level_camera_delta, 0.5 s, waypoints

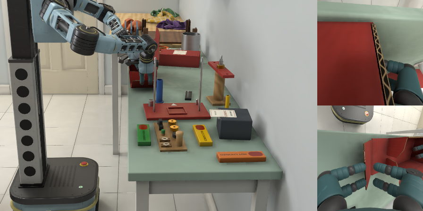R -47 594 1916, -4 86 51, -9 -51 86, 12, tips 18 -15 108, 19 14 108, -19 13 108, -19 -15 108. L -54 634 2231, 55 82 13, -13 -7 99, 3, tips 19 7 108, 19 -12 105, -19 -12 107, -19 8 108. Base. Camera 644, 1 35 94, 100 -2 0

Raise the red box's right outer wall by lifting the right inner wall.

R503531478492500500512t500495500i500507501m500507501r500495501 L501508501501500494497t500492493i500508494m500512490r500488489 B500500500
